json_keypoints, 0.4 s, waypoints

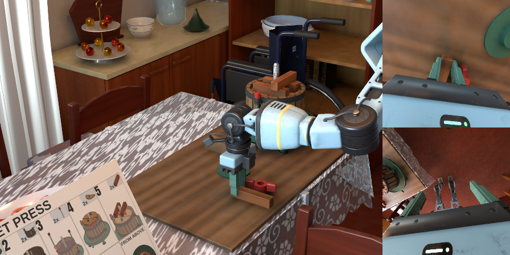R 419 -100 418, 0 0 -100, 0 -100 0, 110. L 242 693 38, 0 0 -100, 29 -96 0, 24. Base. Camera -861 1655 906, 73 -54 -42, -60 -80 -3
{"right": {"points": [419.4, -99.7, 537.8, 419.4, -34.7, 417.8, 419.4, -164.7, 417.8]}, "left": {"points": [242.3, 693.5, 158.0, 248.6, 672.2, 38.1, 235.7, 714.0, 38.0]}, "base": [0.0, 0.0, 0.000]}

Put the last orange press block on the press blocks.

{"right": {"points": [419.4, -99.8, 537.8, 419.4, -34.8, 417.8, 419.3, -164.8, 417.8]}, "left": {"points": [242.2, 693.5, 170.0, 246.8, 677.4, 50.0, 237.1, 708.8, 49.9]}}
